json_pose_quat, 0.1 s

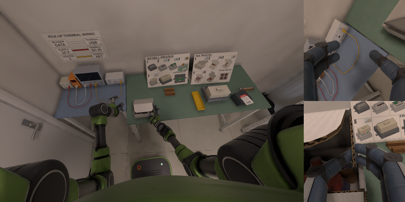R 557 -77 107, 100 0 -2, 0 -100 0, 0, tips 0 -8 144, 12 7 144, -12 8 146. L 563 177 233, 83 -13 -54, -54 -43 -73, 49, tips 0 34 145, 12 -32 147, -12 -32 146. Base. Camera 99 -9 972, 51 -7 -86, -13 -99 0
{"right": {"position": [0.557, -0.077, 0.107], "rotation": [0.000, 0.715, -0.003, 0.700], "gripper": 0.000, "thumb": [0.000, -0.008, 0.144], "index": [0.012, 0.007, 0.144], "middle": [-0.012, 0.008, 0.146]}, "left": {"position": [0.563, 0.177, 0.233], "rotation": [0.204, -0.725, 0.492, -0.437], "gripper": 0.049, "thumb": [0.000, 0.034, 0.145], "index": [0.012, -0.032, 0.147], "middle": [-0.012, -0.032, 0.146]}, "base": [0.000, 0.000, 0.000]}

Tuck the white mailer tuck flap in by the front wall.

{"right": {"rotation": [0.000, 0.714, -0.002, 0.700], "thumb": [0.000, -0.002, 0.141], "index": [0.012, -0.004, 0.138], "middle": [-0.012, 0.005, 0.145]}, "left": {"position": [0.558, 0.144, 0.239], "rotation": [0.230, -0.700, 0.561, -0.378], "index": [0.012, -0.032, 0.146]}}
